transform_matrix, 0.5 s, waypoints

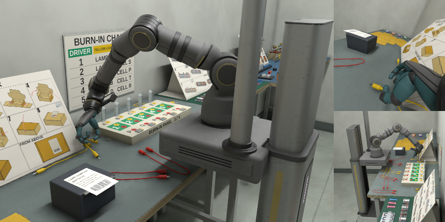R 432 205 46, -46 10 -88, 20 98 1, 11, tips 14 23 90, 14 56 92, 6 37 62. Base. Camera -308 905 499, 51 -80 -32, -84 -54 2
matrix: -0.868 0.197 -0.456 0.432 0.172 0.980 0.096 0.205 0.466 0.005 -0.885 0.046; gripper: 0.011; thumb: 0.014 0.023 0.090; index: 0.014 0.056 0.092; middle: 0.006 0.037 0.062
base: 0.000 0.000 0.000

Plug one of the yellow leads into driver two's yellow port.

matrix: -0.737 0.062 -0.673 0.414 0.026 0.998 0.064 0.204 0.676 0.030 -0.737 0.020; thumb: 0.014 0.022 0.091
